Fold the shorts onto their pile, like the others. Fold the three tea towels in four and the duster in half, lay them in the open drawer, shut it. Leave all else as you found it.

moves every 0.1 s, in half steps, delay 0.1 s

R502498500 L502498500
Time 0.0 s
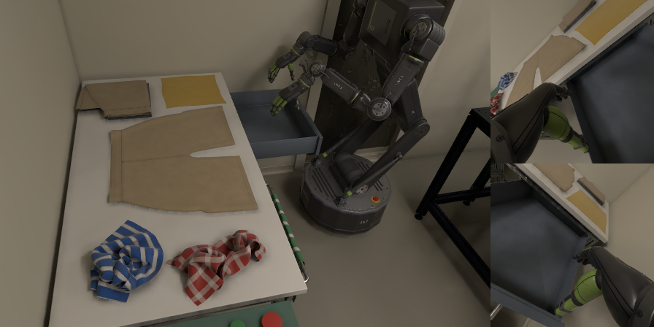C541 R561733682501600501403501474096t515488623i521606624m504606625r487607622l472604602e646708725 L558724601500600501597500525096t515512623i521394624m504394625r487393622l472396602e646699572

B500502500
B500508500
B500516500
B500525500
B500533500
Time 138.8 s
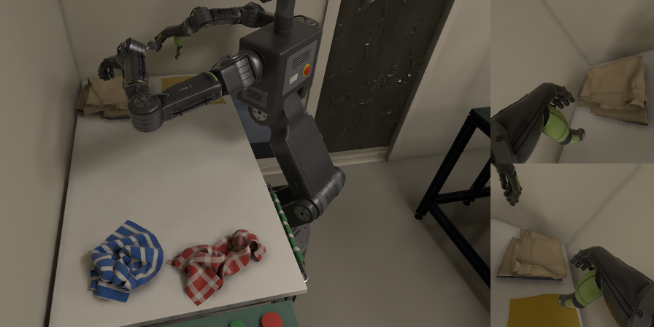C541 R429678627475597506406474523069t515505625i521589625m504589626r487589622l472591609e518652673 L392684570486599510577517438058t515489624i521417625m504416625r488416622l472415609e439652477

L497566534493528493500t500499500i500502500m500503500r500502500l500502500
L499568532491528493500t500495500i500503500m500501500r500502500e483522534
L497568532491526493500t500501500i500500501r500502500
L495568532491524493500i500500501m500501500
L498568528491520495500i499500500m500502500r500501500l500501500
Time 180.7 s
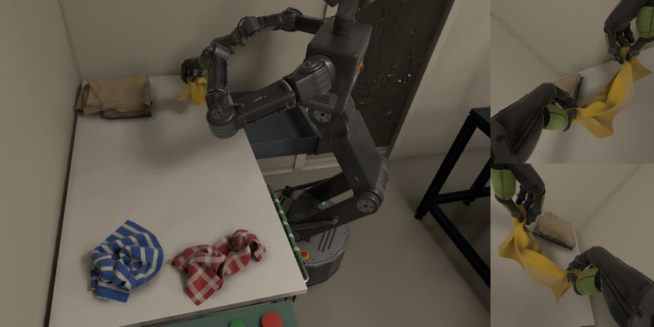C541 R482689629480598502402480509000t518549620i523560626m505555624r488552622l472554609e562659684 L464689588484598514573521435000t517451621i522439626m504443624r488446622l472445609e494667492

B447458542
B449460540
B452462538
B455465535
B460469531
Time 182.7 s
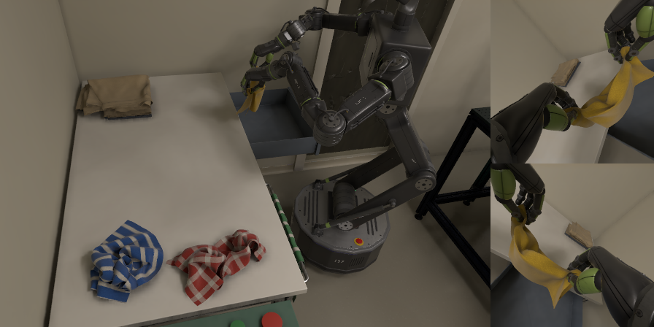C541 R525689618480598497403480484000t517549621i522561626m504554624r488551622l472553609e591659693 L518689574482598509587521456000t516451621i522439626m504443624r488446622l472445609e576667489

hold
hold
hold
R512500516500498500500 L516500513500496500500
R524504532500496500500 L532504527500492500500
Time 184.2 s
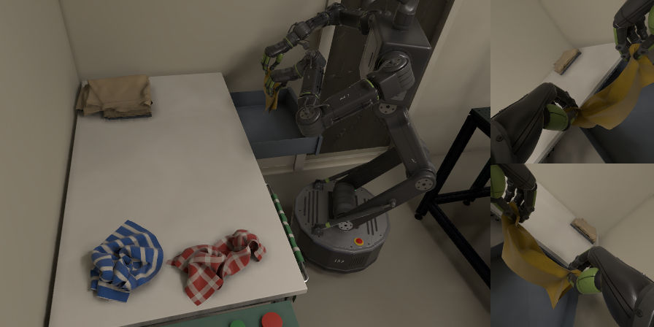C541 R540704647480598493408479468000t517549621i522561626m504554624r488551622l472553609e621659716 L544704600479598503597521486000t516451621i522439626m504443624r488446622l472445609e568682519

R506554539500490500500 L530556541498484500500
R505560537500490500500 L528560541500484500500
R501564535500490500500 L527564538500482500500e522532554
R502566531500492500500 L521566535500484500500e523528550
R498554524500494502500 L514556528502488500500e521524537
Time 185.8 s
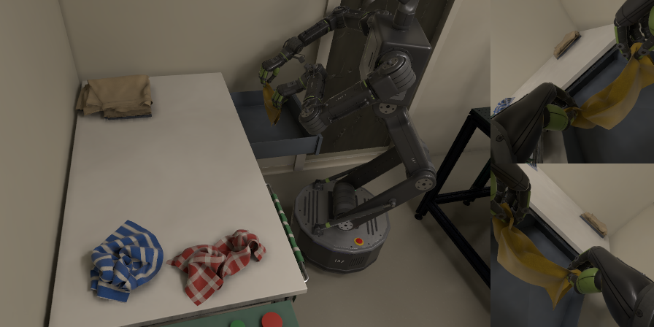C541 R540728661481598491412479457000t517549621i522561626m504554624r488551622l472553609e629663718 L553728616480598499598521507000t516451621i522439626m504443624r488446622l472445609e577696542

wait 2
R504510499 L505510497500500502500
R506524499 L508524497
R508536501500502502500 L508536497500498502500
R508544501 L508544497500496502500
R508548499500502502500 L508546497500498502500
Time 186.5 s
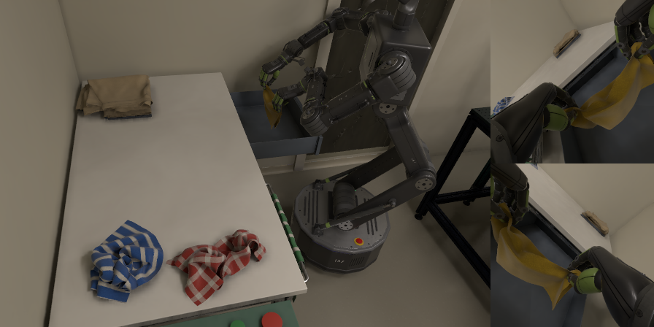C541 R541733662481598491412478458000t517549621i522561626m504554624r488551622l472553609e630665717 L554733615478598498597522507000t516451621i522439626m504443624r488446622l472445609e579698542

R504546501500502502500 L507544495499498504500
R502540500500502502500 L505542495e510510499
R502538498499504504500 L505540497502498502500e508508501
R500536498 L498534498501498504500
R494534497499500504500 L495532495499498504500
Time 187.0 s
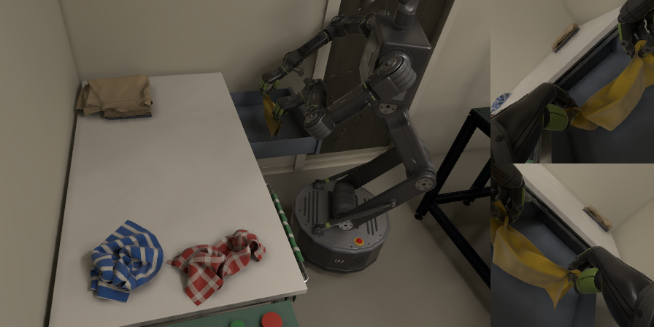C541 R542746662478597490412476460000t517549621i522561626m504554624r488551622l472553609e631674715 L555746615476597497597524510000t516451621i522439626m504443624r488446622l472445609e582702542

R483530493497500504500 L485532492499500504500
R473528490497500504500 L473528490499500504500
R466526487499500504500 L464526487499500504500
R460524486499500506500 L460524486501500504500
R456522485 L456524483501500506500
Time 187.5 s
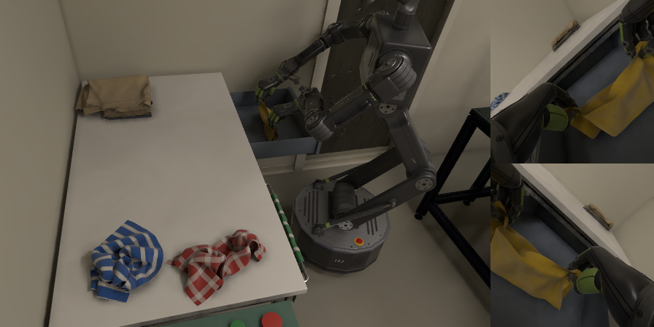C541 R535756660475596489412473460000t517549621i522561626m504554624r488551622l472553609e624682708 L548756613472596496596528510000t516451621i522439626m504442624r488446622l472445609e584703540

R456522485499500504500 L456524483499500506500e492492497
R460522486499500506500 L460524486499500504500e492492501
R463522489499502506500 L461522488499500504500e496496501
R465522489497502504500 L466522487501500506500e497498504
R463524489497500504500 L466522487501500506500
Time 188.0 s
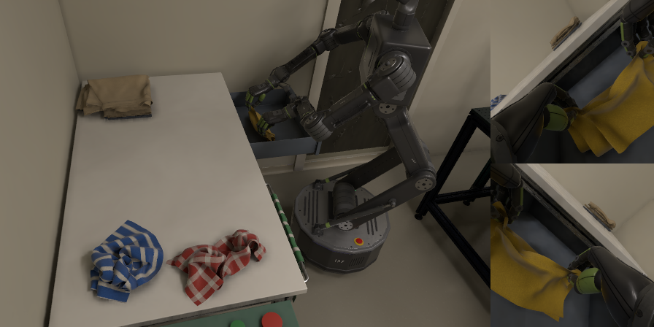C541 R524762657471595488413469461000t517550621i522561626m504554624r488551622l472553609e617686701 L537762610469595496594532510000t516451621i522439626m504442624r488446622l472445609e582702540

R463524489499500506500 L464522487499500504500
R464522487 L463522489499500504500
R464522487499500504500 L463522489499500506500
R463518489497500506500 L466520487
R473516490 L473516490501500504500
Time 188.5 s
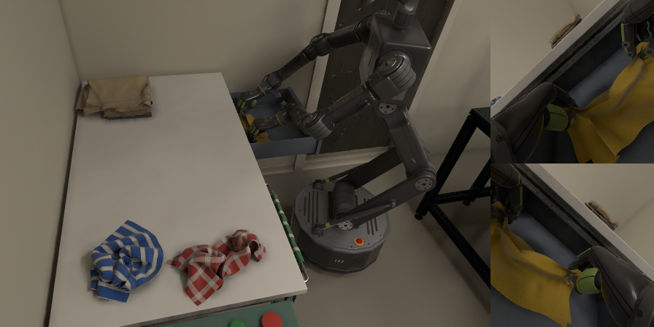C541 R513769654468594486415465462000t517550621i522561626m504554624r488551622l472553609e606688690 L527769607464593495593536510000t516451621i522439626m504442624r488446622l472445609e582702542

R481508493 L481510493
R491504495 L493504495
R498498498502500502500
hold
L500498498
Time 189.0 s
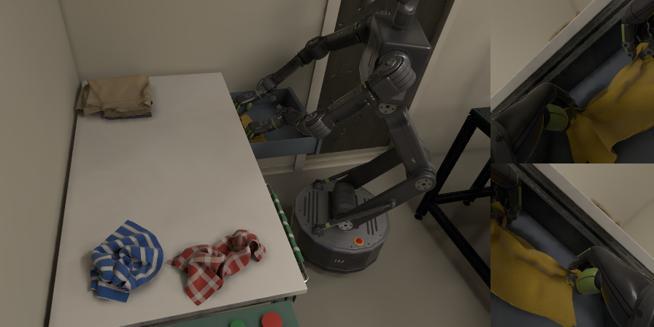C541 R508772652466593485415463462000t517550621i522561626m504554624r488551622l472553609e600689683 L522772605463593496592538510000t516451621i522439626m504442624r488446622l472445609e583702543

hold
hold
hold
hold
R500500498 L500500498
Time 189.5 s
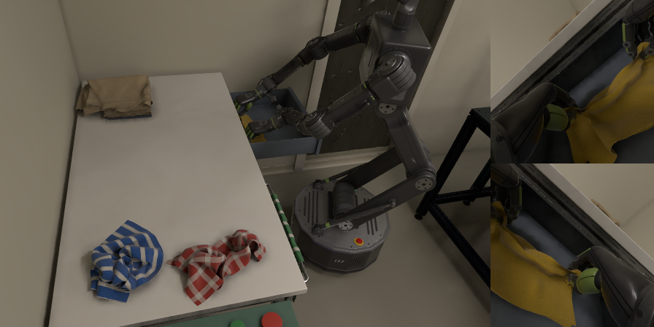C541 R508772652466593485415463462000t517550621i522561626m504554624r488551622l472553609e601689684 L522772605463593496592538510000t516451621i522439626m504442624r488446622l472445609e583702543

R500502498t503526484i497474489m501492496r500502500l500501500 L500502498t505471481i498525489m500510495
R498500498t500508496i498486495m500499499r500506500l500505500 L499502496t503480489i498519493m500507497r500499500l500498500
R498500498t498488503i498498499m500506501r500508499l500507500 L497502495t501501499i499507497m500500499r500494500l500493500
R498500500t497480504i498504499m500510501r500512500l500509500 L497502495t500518504i502498500m501494501r500491500l500489500
R498500500t497480504i499501499m500508501r500507500l500507500 Lt499519504i501498500m501495501l500493500
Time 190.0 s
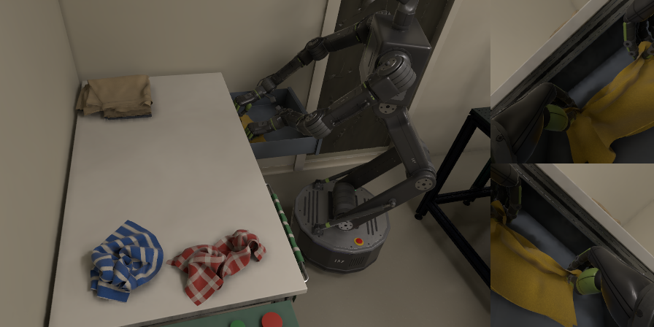C541 R507773652466593485415463462000t517545622i521560626m504557625r488557621l472558609e600689682 L521773605463593496592538510000t516453621i521439625m504441625r488443622l472441609e583702543

Rt499481502i500508500m500510501r500509500l500508500 L501498496t499525503i501491500m500490501r500491500l500492500
R500494498t500493500i500504500m500504500r500504500l500506500 L501496496t500511501i500495500m500495500r500495500l500496500
R500494498t500490500i500508500m500507500r500508500l500509500 L499494496t500508500i500493500m500493500r500492500l500492500
R500494500i500504500m500503500r500505500l500506500 L498492498
R500492498t500491500i500505500m500505500r500506500l500506500 L500492498t500504500i500495500m500495500r500494500l500494500
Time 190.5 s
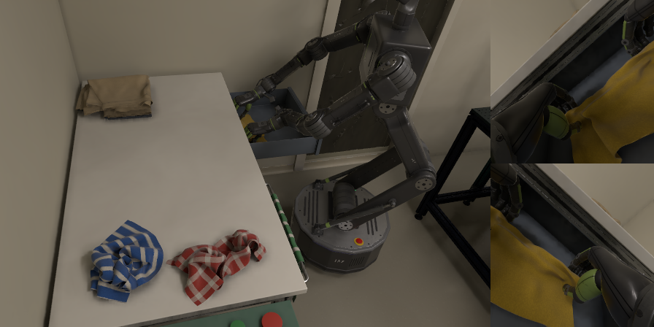C541 R507773652466593485415463462029t515525624i521568625m504569625r488569622l472570609e599689681 L521773604463593496592538510029t515476624i521432625m504431625r488431622l472429610e583702543

R502492498t500493500i500503500 L500492498r500497500
R502494498
Rt501500500
Rt500503500
Rt500504500
hold
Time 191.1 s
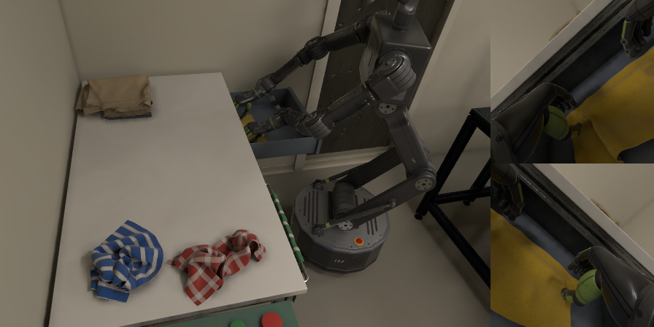C541 R507772653466593485415463462039t515518624i521572625m504572625r488573622l472574609e599688682 L520772604463593496592538510036t515479624i521428625m504427625r488427622l472425609e582701543

hold
hold
hold
R502484498501500496500t500499500i500501500m500501500r500501500l500502500 L502484498500500498500t500501500i500499500m500499500r500499500l500499500
R504468499501500492500t500497500i500503500m500503500r500503500l500504500 L504470499501500494500t500503500i500497500m500497500r500497500l500497500
R506452503503500490500 L507454497502500488500e477480474
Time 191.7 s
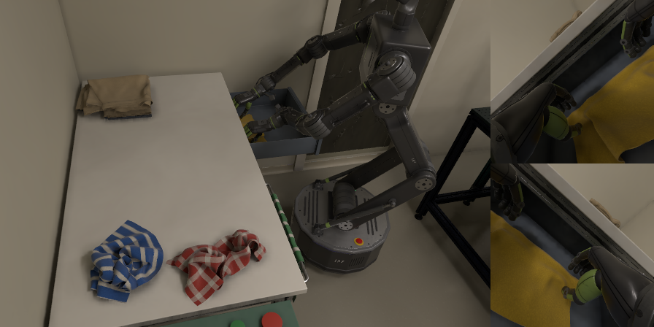C541 R507770652468593485415464461037t515521624i521573625m504573625r488573622l472575609e599687683 L521770604464593496593536510037t515479624i521427625m504427625r488427622l472425609e582701542

R510446503506500489500t500496500i500504500m500504500r500504500l500504500 L513446496502500486500t500504500i500496500m500496500r500496500l500496500e474476470
R513444506506502487500t500497500i500503500 L515442496500504484500i500497500
R517446507506502485500t500496500i500504500m500504500r500504500l501504500 L519446497501506482500t500504500i500496500m500496500r500496500l500496500
R521446509507502483500 L523448493500506484500
R524448514507502483500t500496500i500504500m500504500r500504500l500504500 L530452490500508484500t500504500i500496500m500496500r500496500l500496500
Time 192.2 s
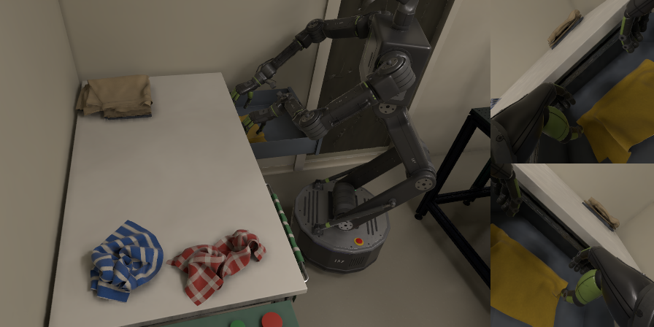C541 R510756654479597490411477461047t515516624i521578625m504578625r487579622l472581610e597672693 L525756604477597498597523508047t515484624i521422625m504422625r487421622l472419610e576696533

R530452517509504483500l500502500 L534452491501508482500
R534456519508504485500t500497500i500503500m500503500r500503500l500502500 L536454489503508482500t500503500i500497500m500497500r500497500l500497500e488480470
R530466517506502487500 L534466491502506486500e489482476
R523476511503500490500m500501500 L525476492499504492500m500499500
R512486504501500494500 L515488494499504494500
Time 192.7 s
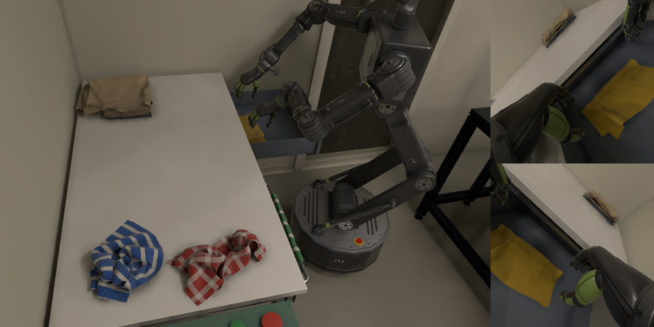C541 R518745660492600497408492463055t515512624i521582625m504582625r487583622l473585609e594649698 L535745601492600500600508500055t514488624i521418625m504418625r487417622l472415610e573691524

hold
R503498496
L500498500
Lt501499500i500501500r500502500l500503500
L503504505t501494500i500503500m500502500
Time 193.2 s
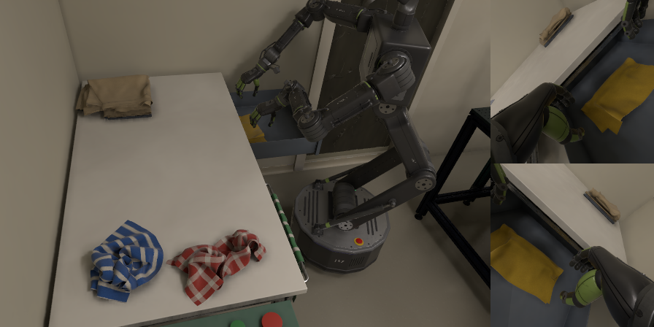C541 R518745660494600497407493463055t515512624i521582625m504582625r487583622l473585609e593648697 L535744601493600500600507500055t514488624i521418625m504418625r487417622l472415610e573690524

L504514513t500495500i500505500m500505500r500505500l500503500
L505524519500498498500t500495500i500505500r500505500l500503500
L507530523t500496500i500505500m500505500r500505500l500509500
L506532525500500498500t500496500i500505500m500505500r500505500l500503500
L507534523t500491500i500510500m500510500r500505500l500508500
